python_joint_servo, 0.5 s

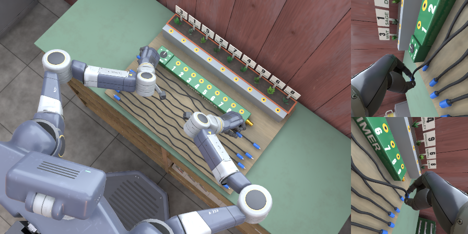R joints 26 88 -105 93 39 -92 60, 553 -195 92, 1 -60 -80, 100 1 0, 0, tips 12 36 125, 17 58 126, 6 44 65, -10 43 57, -22 41 52. L joints 38 73 -97 93 19 -94 44, 558 275 74, -1 68 -74, -100 -2 0, 2, tips 15 -35 125, 16 -58 126, 7 -45 63, -10 -43 56, -22 -42 51. Torso joints 588. Base. Camera 170 -211 1363, 21 17 -96, 64 -77 1
right.servo_j([0.461, 1.532, -1.825, 1.622, 0.674, -1.601, 1.042])
right.gripper.move(0.000)
right.move_thumb(0.012, 0.036, 0.125)
right.move_index(0.017, 0.058, 0.126)
right.move_middle(0.006, 0.044, 0.065)
right.move_ring(-0.010, 0.043, 0.057)
right.move_little(-0.022, 0.041, 0.052)
left.servo_j([0.666, 1.268, -1.690, 1.616, 0.327, -1.645, 0.761])
left.gripper.move(0.002)
left.move_thumb(0.015, -0.035, 0.125)
left.move_index(0.016, -0.058, 0.126)
left.move_middle(0.007, -0.045, 0.063)
left.move_ring(-0.010, -0.043, 0.056)
left.move_little(-0.022, -0.042, 0.051)
torso.move(0.588)
base.move(0.000, 0.000, 0.000)

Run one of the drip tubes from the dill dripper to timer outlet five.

right.servo_j([0.512, 1.522, -1.577, 1.571, 0.830, -1.461, 1.001])
right.move_thumb(0.016, 0.048, 0.122)
right.move_index(0.018, 0.048, 0.123)
right.move_middle(0.006, 0.045, 0.064)
right.move_ring(-0.010, 0.043, 0.056)
right.move_little(-0.021, 0.041, 0.052)
left.servo_j([0.705, 1.312, -1.383, 1.592, 0.598, -1.536, 0.697])
left.gripper.move(0.000)
left.move_thumb(0.016, -0.045, 0.122)
left.move_index(0.017, -0.048, 0.123)
left.move_ring(-0.010, -0.043, 0.057)
left.move_little(-0.022, -0.042, 0.052)
